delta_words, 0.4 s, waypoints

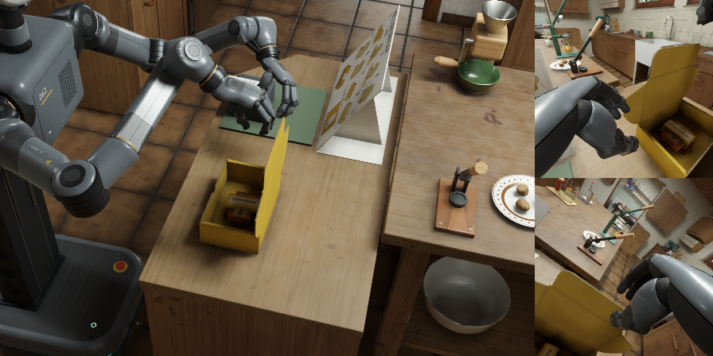R 16 1038 1182, 25 96 -8, 94 -26 -22, 30, tips 17 23 124, 26 70 125, 6 70 125, -15 70 121. L 57 1183 1404, -25 76 -60, -85 13 51, 40, tips 17 -19 124, 26 -75 124, 6 -75 124, -15 -76 121. Base. Camera 2179, 3 72 70, 100 -4 0

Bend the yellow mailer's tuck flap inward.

R right 29 down 19 away 12 tipaway 0 open 1t500500500i500500500m500501499r500500500 L right 37 up 13 near 18 tipnear 5 ccw 13 tipleft 7 open 1t500500500i500499500m500500500r500500500 B500500500
